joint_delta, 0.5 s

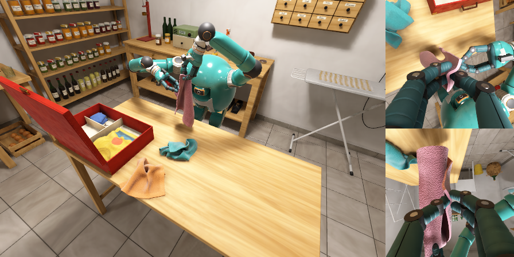R joints 102 70 -41 114 124 -54 -114, 463 0 222, 0 88 -48, -100 0 1, 0, tips 0 -8 147, 12 7 147, -12 9 148. L joints 150 62 -73 74 -51 101 -52, 511 92 341, 2 -40 -92, -33 -87 37, 0, tips 0 5 145, 12 -4 147, -12 -3 147. Torso joints 331. Base. Camera 1251 550 714, -68 -37 -63, -51 86 5

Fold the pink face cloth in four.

R525497493480498462505501t500530482i500476488m500476487 L509495480490501511592500t500475484i500521488m500521488
